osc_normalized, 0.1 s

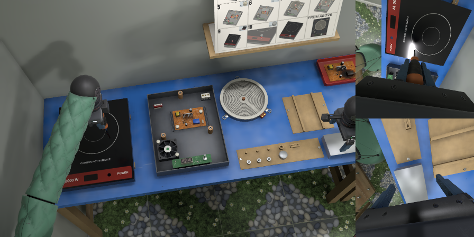R 547 -367 83, 0 0 -100, 99 -13 0, 106. L 771 468 247, 0 0 -100, 99 -12 0, 29. Base. Camera 105 317 1415, 46 -8 -89, -26 -96 -5

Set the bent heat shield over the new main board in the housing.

[-0.033, -0.057, -0.024, 0.000, 0.000, 0.000, -0.93, -0.002, -0.002, 0.002, 0.000, 0.000, 0.000, 1.00, 0.000, 0.000, 0.000]
